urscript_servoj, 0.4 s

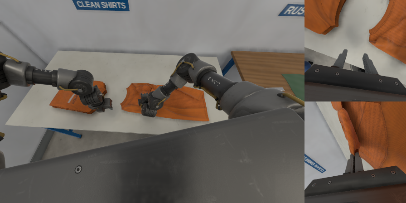R joints 69 2 -135 92 -14 -78 68, 531 -25 81, 84 10 -54, -55 14 -82, 3. L joints 89 25 -125 115 -59 -25 -10, 449 213 142, 17 4 -98, -10 -99 -5, 48. Torso joints 889. Base. Head -12 62. Camera 113 -13 766, 46 -10 -88, -21 -98 0
servoj([1.2086, 0.0300, -2.3624, 1.6125, -0.2438, -1.3630, 1.1876]) # right
rq_move(249) # right
servoj([1.5546, 0.4447, -2.1856, 2.0116, -1.0265, -0.4369, -0.1774]) # left
rq_move(144) # left
set_torso([0.889])
set_base([0.000, 0.000, 0.0000])
set_head([-0.2088, 1.0816])

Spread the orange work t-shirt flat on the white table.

servoj([1.2045, 0.0136, -2.3830, 1.6195, -0.2342, -1.3782, 1.1911]) # right
rq_move(255) # right
set_base([0.000, 0.000, -0.0003])
